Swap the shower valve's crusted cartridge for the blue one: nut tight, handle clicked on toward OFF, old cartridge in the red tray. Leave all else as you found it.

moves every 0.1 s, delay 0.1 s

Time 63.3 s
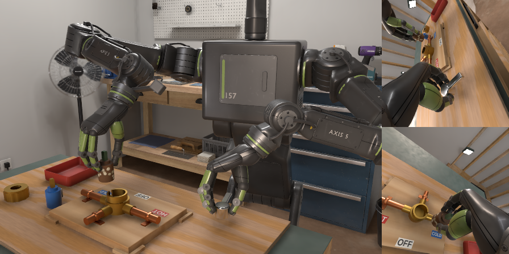C515 R450573436500600500429500430027t515524624i521567625m503567626r487559622l472561609e423508511 L515590415489594468595501469024t516472624i521431625m504433626r488437622l472435609e615562424

R471499543e487513555
R471500542e492516555
R472500542500501500500
R472500543
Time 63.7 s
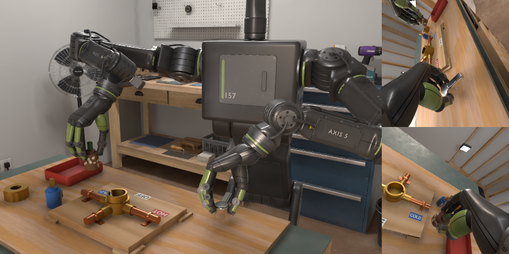C515 R437573455500600500429500430027t515524624i521567625m503567626r487559622l472561609e417513536 L515590415489594468595501469024t516472624i521431625m504433626r488437622l472435609e615562424

R472501543
R472503542
R474505539t500520494m501492497
R476508536
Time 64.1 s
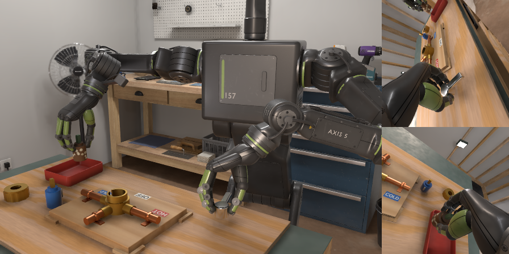C515 R423575476500600499428500430027t515524624i521567625m503567626r487559622l472561609e422530568 L515590415489594468595500469024t516472624i521431625m504433626r488437622l472435609e615562424

R483509527
R489506517501501501500
R495503508e505509508
Re501505501
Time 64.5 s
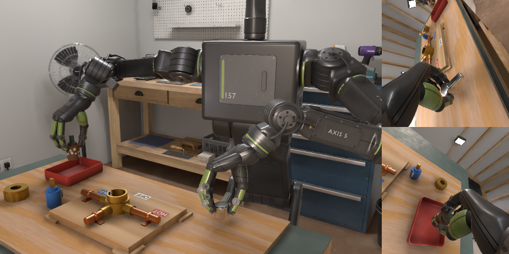C515 R417578484500600500428500431027t515524624i521567625m504567626r487559622l472561609e427535577 L515590415489594468595500469024t516472624i521431625m504433626r488437622l472435609e615562424

hold
Lt500484495m500504499
hold
hold
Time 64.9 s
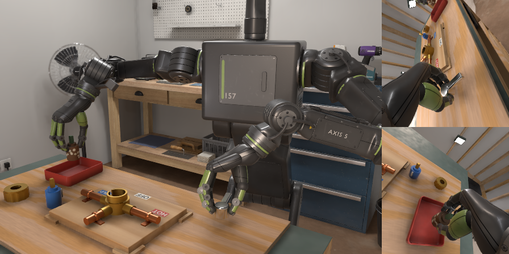C515 R417578484500600500428500431027t515524624i521567625m504567626r487559622l472561609e428537578 L515590415489594468595500469024t515472624i521431625m504433626r488437622l472435609e615562424

R502498500
R503498500
Lt503483495
hold
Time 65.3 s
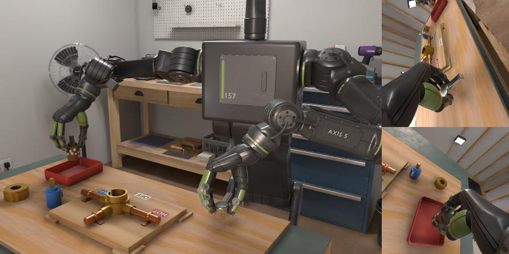C515 R417578484500600500428500431027t515524624i521567625m504567626r487559622l472561609e427536577 L515590415489594468595500469025t515472624i521432625m504433626r488437622l472435609e615562424

hold
R501506500
R501514500500499500500
R500520501
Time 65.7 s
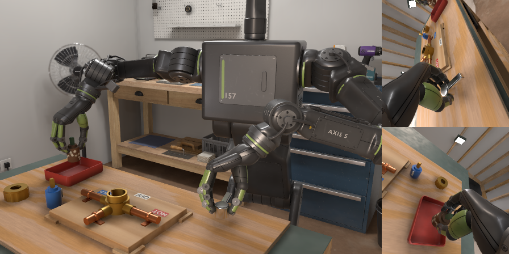C515 R417582484500600500428500430027t515524624i521567625m504567626r487559622l472561609e428536578 L515590415489594468595500469025t515472624i521431625m504433626r488437622l472435609e615562424

R500521501
R501516501
R502508500
R502503500
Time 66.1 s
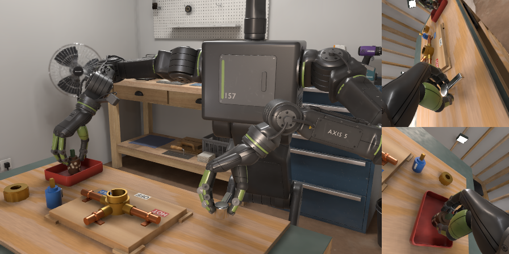C515 R417589484500600500428500430027t515524624i521567625m504567626r487559622l472561609e428536578 L515590415489594468595500469025t515472624i521431625m504433626r488437622l472435609e615562424

hold
hold
R501500501500499499500t500510498i500493499m500496499
Rt501500500i500499500m500499500
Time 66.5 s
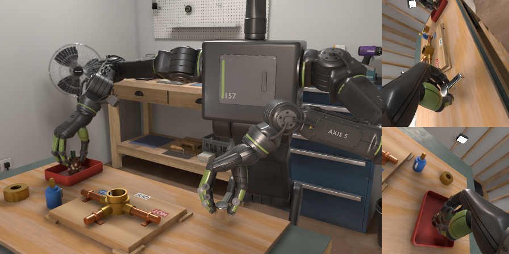C515 R417589484500600500428500430027t515524624i521566625m504567625r487559622l472561609e427536578 L515590415489594468595500469025t515472624i521431625m504433626r488437622l472435609e615562424

R501499501500500500500t500498500i500502500m500502500r500502500l500502500
R501499501500501500500t500496500i500504500m500505500r500505500l500505500
Rt500491500i500511500m500512500r500511500l501513500
R502498500t500491500i500512500m500511500r500516500l500516500
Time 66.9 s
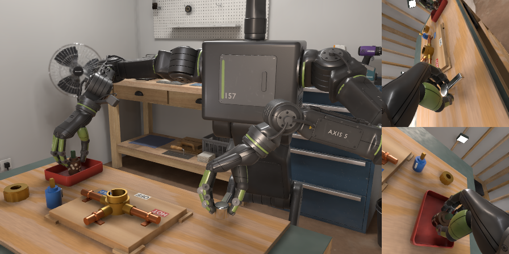C515 R417589484501600500428500430035t515520624i521570626m503570626r487563622l472565609e428536578 L515590415489594468595500469025t515472624i521431625m504433626r488437622l472435609e615562424

R502493500t500495500i500508500l500514500
R502486500t500499500r500510499l500508500
R501478498500502500500
R501472493500504500500
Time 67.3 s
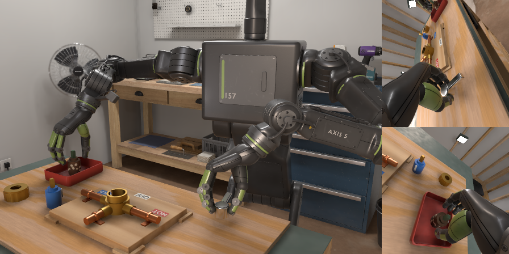C515 R417584483501600500427500431051t515514624i521580626m503580626r487579621l473581609e427535577 L515590415489594468595500469025t515472624i521431625m504433626r488437622l472435609e615562424

R502474481500510500500 Lm501505498
R503480469500518500500
R503486457500524500500
R503491450500528500500
